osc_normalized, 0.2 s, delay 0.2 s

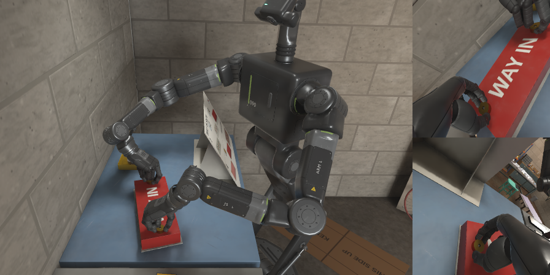R 456 -128 61, 0 -1 -100, -79 61 0, 19, tips 15 29 124, 23 64 125, 6 64 125, -10 40 61, -21 40 55. L 505 119 61, -1 1 -100, -80 60 1, 18, tips 16 -30 124, 24 -64 125, 6 -62 124, -10 -40 61, -21 -40 55. Base. Camera 706 760 750, -42 -77 -49, -88 47 3

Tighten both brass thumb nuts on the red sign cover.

[0.000, -0.002, 0.000, 0.006, -0.004, -0.408, 0.91, 0.000, 0.000, 0.000, 0.000, 0.000, 0.000, 0.000, 0.000, 0.000, 0.000, 0.003, -0.010, -0.002, 0.005, -0.010, -0.002, -0.006, 0.003, -0.002, -0.001, -0.410, 0.94, 0.000, 0.000, 0.000, -0.002, 0.007, -0.003, 0.000, 0.000, 0.000, 0.001, -0.003, -0.008, -0.001, -0.003, -0.006, 0.000, 0.000, 0.000]
